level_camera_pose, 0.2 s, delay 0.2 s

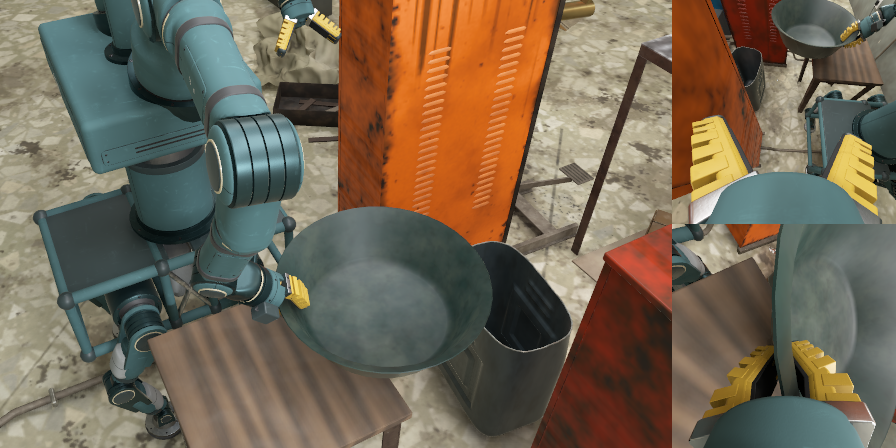R -69 923 778, 59 75 31, 79 -61 -1, 2. L -52 730 1325, 33 65 -69, -91 3 -41, 87. Camera 1490, 0 69 73, 100 0 0
R483731445559575531579439499002 L487683581533565431409503459087

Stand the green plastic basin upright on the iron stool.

R461731439566574513575438475000
